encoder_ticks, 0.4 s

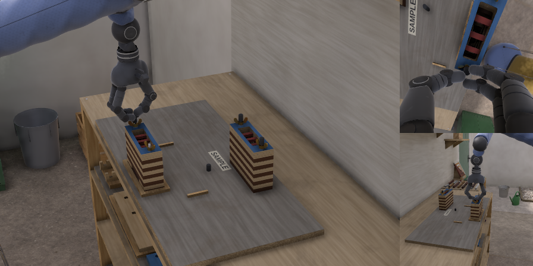R joints 114 24 -115 123 -66 10 -8, 611 -41 176, 1 1 -100, -97 -25 -1, 0, tips 0 -13 160, 15 14 162, -15 4 158. Torso joints 737. Base. Camera 200 -1721 1025, 30 83 -47, 93 -36 -3
3350,2326,740,3445,1297,2166,1953,0,0,-13,160,15,14,162,-15,4,158,737,0,0,2048

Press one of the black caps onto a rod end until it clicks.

3345,2325,738,3444,1299,2161,1952,0,0,-4,155,15,0,154,-15,2,157,737,0,0,2048
